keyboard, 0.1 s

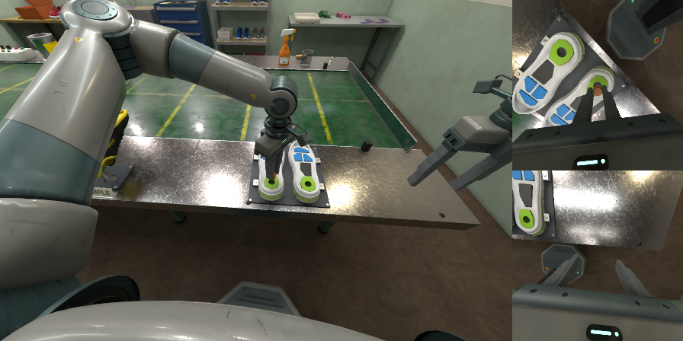R 441 339 250, 0 100 0, 99 0 -14, 88. L 55 441 364, 0 100 0, -66 0 -75, 21. Base. Head 8 49. Camera 545, 0 76 65, 100 0 0

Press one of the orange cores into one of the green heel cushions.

L> x11
